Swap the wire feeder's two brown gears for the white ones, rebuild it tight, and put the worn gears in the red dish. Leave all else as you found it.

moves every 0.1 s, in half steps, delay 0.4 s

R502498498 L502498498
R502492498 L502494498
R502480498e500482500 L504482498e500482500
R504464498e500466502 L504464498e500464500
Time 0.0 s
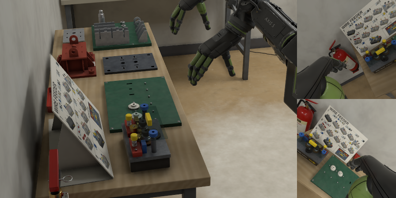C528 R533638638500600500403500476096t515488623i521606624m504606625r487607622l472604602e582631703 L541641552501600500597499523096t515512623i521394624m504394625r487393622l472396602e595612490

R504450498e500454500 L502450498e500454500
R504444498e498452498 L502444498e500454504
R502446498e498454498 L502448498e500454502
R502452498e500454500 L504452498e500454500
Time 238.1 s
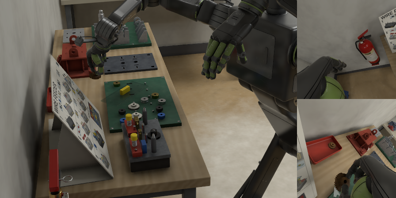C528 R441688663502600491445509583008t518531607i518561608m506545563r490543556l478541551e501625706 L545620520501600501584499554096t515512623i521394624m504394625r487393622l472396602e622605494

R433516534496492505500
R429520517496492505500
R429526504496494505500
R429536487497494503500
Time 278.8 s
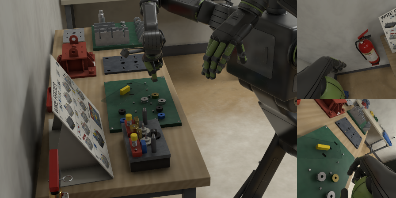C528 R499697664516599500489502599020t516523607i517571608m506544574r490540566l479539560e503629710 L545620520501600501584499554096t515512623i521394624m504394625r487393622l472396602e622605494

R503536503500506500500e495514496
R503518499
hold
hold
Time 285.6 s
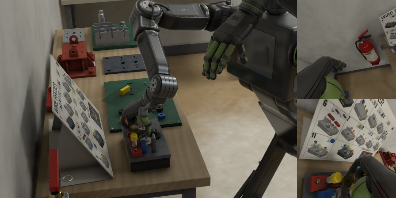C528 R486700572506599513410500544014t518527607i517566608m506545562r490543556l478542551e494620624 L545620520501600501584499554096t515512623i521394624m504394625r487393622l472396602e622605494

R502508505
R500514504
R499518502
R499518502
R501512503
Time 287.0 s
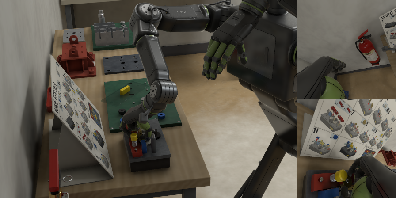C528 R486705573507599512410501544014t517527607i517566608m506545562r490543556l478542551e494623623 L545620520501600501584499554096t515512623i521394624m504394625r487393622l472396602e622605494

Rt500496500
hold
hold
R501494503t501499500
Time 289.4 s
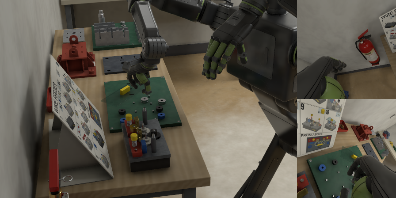C528 R489687626512599507443502582019t517523606i517571607m506543574r490540566l478539559e489611671 L545620520501600501584499554096t515512623i521394624m504394625r487393622l472396602e622605494

R506550592502522501500e530540576
R506558572502520501500
R503562547502516501500e511542529
R501562527502512501500e500540509
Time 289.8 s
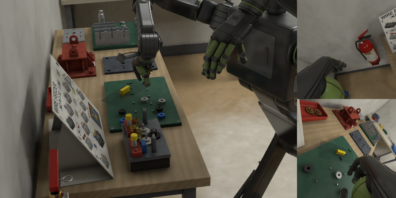C528 R490694651514599503464502593019t517523606i517571607m506543574r490540566l478539559e495620696 L545620520501600501584499554096t515512623i521394624m504394625r487393622l472396602e622605494

R502552512e496532500
R503536503500502500500e495526496
R503518499e497514501
hold
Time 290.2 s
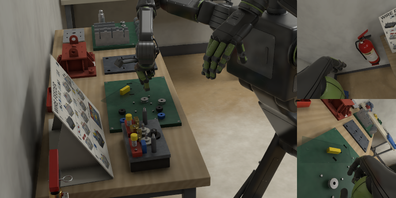C528 R490708662514599502475501597019t517523606i517571607m506543574r490540566l478539559e498628703 L545620520501600501584499554096t515512623i521394624m504394625r487393622l472396602e622605494

R502498501
hold
hold
hold
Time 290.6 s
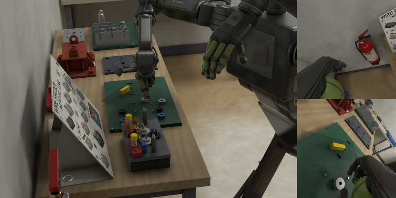C528 R490713662515599502476502597019t517523606i517571607m506543574r490540566l478539559e497632703 L545620520501600501584499554096t515512623i521394624m504394625r487393622l472396602e622605494

R503498499
R503498497
hold
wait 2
R502506501
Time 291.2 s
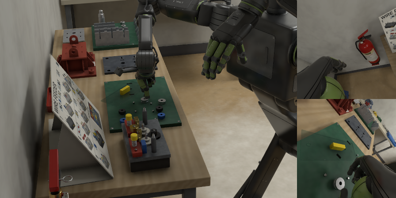C528 R490713662515599502476501597019t517523606i517571607m506543574r490540566l478539559e497632703 L545620520501600501584499554096t515512623i521394624m504394625r487393622l472396602e622605494

R503516499
R503520499
R502520501
R502518501
R502516501
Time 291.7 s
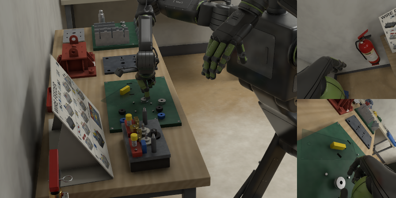C528 R490715662515599502476501597019t517523606i517571607m506543574r490540566l478539559e497632702 L545620520501600501584499554096t515512623i521394624m504394625r487393622l472396602e622605494

R502510501
hold
hold
hold
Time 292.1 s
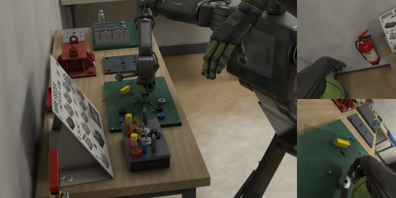C528 R490719662515599502476501597019t517523606i517571607m506543574r490540566l478539559e496634700 L545620520501600501584499554096t515512623i521394624m504394625r487393622l472396602e622605494

Rt500505500i500495500
hold
Ri500495500
Rt500499500i500499500
Rt500501499i501498499m500500499r500500499l501500499
Rt500504498i501495498m500500497r500500497l501500497
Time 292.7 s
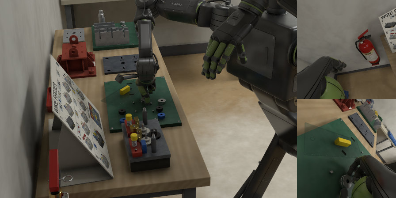C528 R490720662515599502476502597016t517525606i517568607m506543574r490540566l478539559e496634700 L545620520501600501584499554096t515512623i521394624m504394625r487393622l472396602e622605494

R501490498t500505498
R501474498501500503500t501506498i501493498m500500497r500500497
R502454501m500500497r500500497l500500498
R502436501m500500497l500500498
R502424494t500506498m500500497r500500497l500501498
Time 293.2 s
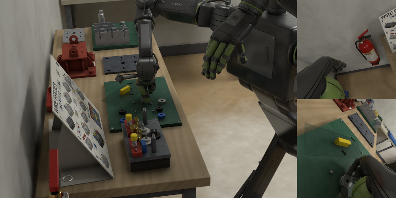C528 R490720662515599502476502597014t517526606i518566607m507543572r490540564l479539557e496634700 L545620520501600501584499554096t515512623i521394624m504394625r487393622l472396602e622605494

R502414481m500500497r500500497l501501498
R502418460
R503426432501502498500m500500497r500501498l500501498
R504438406e459450413
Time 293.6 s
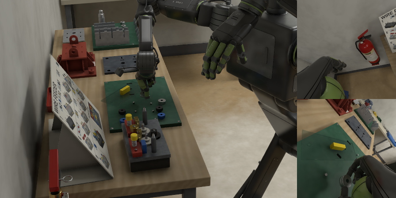C528 R490709662513599502476501597013t518527606i518566608m507543568r490540561l479540555e498631704 L545620520501600501584499554096t515512623i521394624m504394625r487393622l472396602e622605494

R502450385500502500500e459440382
R503462373m500501498r499501499l500501499e468434366
R504472371500502500500e480446360
R504482371498504499500e490470363
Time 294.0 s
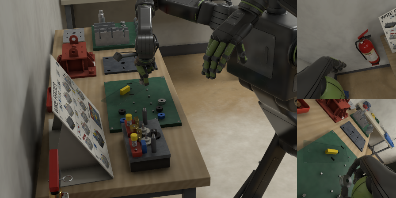C528 R490693651514599503477501597013t517527606i518566608m507543565r491540558l479541552e493623693 L545620520501600501584499554096t515512623i521394624m504394625r487393622l472396602e622605494

R504488369m500501500r500501499e503472362
R504496375e513480368
R503500383497502501500
R502510400
